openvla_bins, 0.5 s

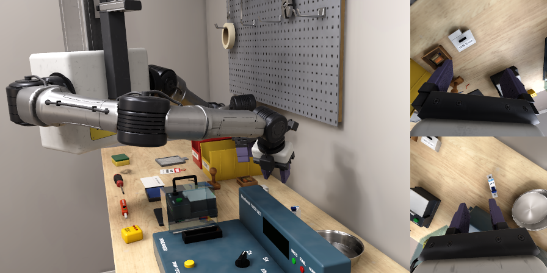R 193 100 1093, 23 75 61, 84 16 -51, 40. L 147 66 1381, 11 99 9, -39 12 -91, 94. Base. Camera 537, -5 -97 -23

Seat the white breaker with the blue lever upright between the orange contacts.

160 167 141 125 107 112 109 128 128 128 128 128 128 255 128 128 128
